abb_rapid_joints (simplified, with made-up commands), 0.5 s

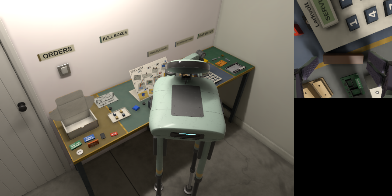R joints -21 101 85 72 81 98 20, 814 -166 19, 0 0 -100, -95 -31 0, 109. Torso joints 581. Base. Camera -924 105 1221, 75 10 -65, 11 -99 -2
MoveAbsJ [-20.9,101.1,85.3,72.0,81.0,97.9,19.8], v10, fine, tool0;
g_MoveTo 108.8;
Set_torso [581.0];
Set_base [0.0,0.0,0.0];

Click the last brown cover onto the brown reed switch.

MoveAbsJ [-21.0,100.6,85.7,72.4,81.3,97.3,19.6], v20, fine, tool0;
g_MoveTo 85.8;
Set_base [-0.1,0.0,0.0];
